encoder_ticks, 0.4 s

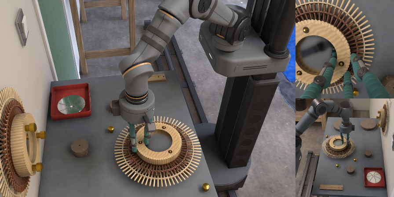R joints -66 32 45 87 -15 56 50, 474 385 90, 1 0 -100, 51 86 0, 38. Torso joints 779. Camera 544 1011 886, -12 -71 -69, -99 16 0
1294,2409,2559,3039,1879,2681,2621,38,779

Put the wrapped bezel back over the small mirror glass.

1294,2410,2563,3039,1881,2676,2621,28,779
